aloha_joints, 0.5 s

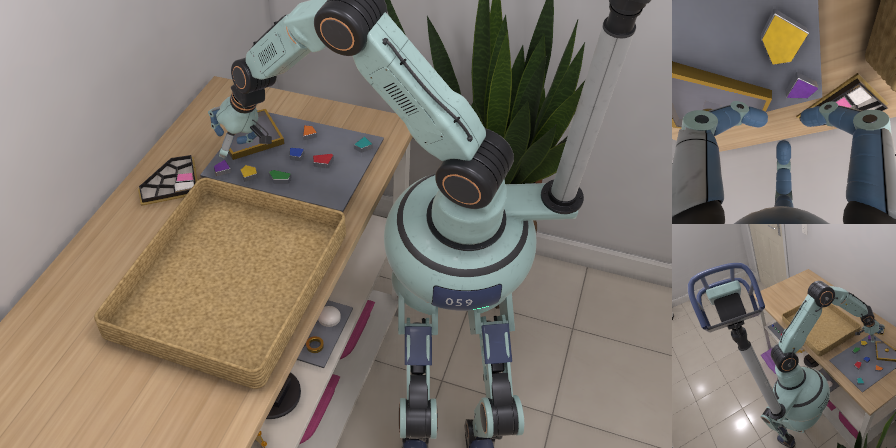R joints 121 40 102 27 20 -72, -344 -531 74, -21 -37 -91, 36 -89 28, 41, tips 0 -28 132, 25 14 133, -25 14 133. Torso joints 183. Base. Camera 1107 -228 1241, -71 -3 -71, 0 100 -4
[2.108, 0.691, 1.787, 0.474, 0.355, -1.259, 0.29, 0.000, -0.028, 0.132, 0.025, 0.014, 0.133, -0.025, 0.014, 0.133, 0.183, 0.000, 0.000, 0.000]

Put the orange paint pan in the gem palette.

[2.310, 0.627, 1.947, 0.419, 0.340, -1.672, 0.28, 0.000, -0.027, 0.131, 0.026, 0.013, 0.132, -0.025, 0.014, 0.133, 0.183, 0.000, 0.000, 0.000]
